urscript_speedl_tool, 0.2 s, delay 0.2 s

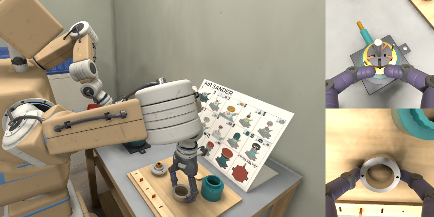R 85 497 480, 0 100 0, 55 0 -83, 51, tips 0 -34 146, 0 34 146. L -115 448 762, 61 79 7, 11 0 -99, 10, tips 0 14 130, 0 -13 130. Base. Camera 524, 2 41 91, 100 -5 0

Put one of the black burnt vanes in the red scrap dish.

speedl(in_tool([0.000, 0.000, 0.000, 0.00, 0.00, 0.00]), a=5) # right
rq_move(181) # right
set_thumb([0.000, 0.000, 0.000]) # right
set_index([0.000, 0.000, 0.000]) # right
speedl(in_tool([0.000, 0.000, 0.000, 0.00, 0.00, 0.00]), a=5) # left
rq_move(237) # left
set_thumb([0.000, -0.010, -0.001]) # left
set_index([0.000, 0.013, 0.000]) # left
set_base([0.000, 0.000, 0.00])
